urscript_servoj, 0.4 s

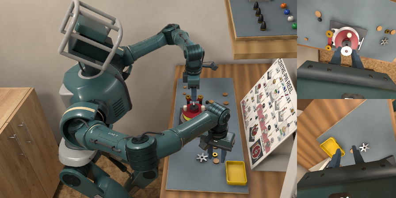R joints 111 37 -112 90 -74 82 -21, 507 -193 106, 0 0 -100, -94 35 0, 35. L joints 102 31 -84 103 103 -99 73, 422 96 169, 0 -1 -100, 0 -100 1, 32. Torso joints 291. Base. Camera 452 -965 976, -17 78 -60, 99 13 -11
servoj([1.9333, 0.6539, -1.9464, 1.5707, -1.2851, 1.4251, -0.3713]) # right
rq_move(173) # right
servoj([1.7764, 0.5491, -1.4686, 1.7994, 1.7976, -1.7289, 1.2781]) # left
rq_move(180) # left
set_torso([0.291])
set_base([0.000, 0.000, 0.0000])

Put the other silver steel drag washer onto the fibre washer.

servoj([1.7705, 0.5512, -1.4705, 1.8037, 1.7940, -1.7229, 1.2796]) # left
rq_move(203) # left
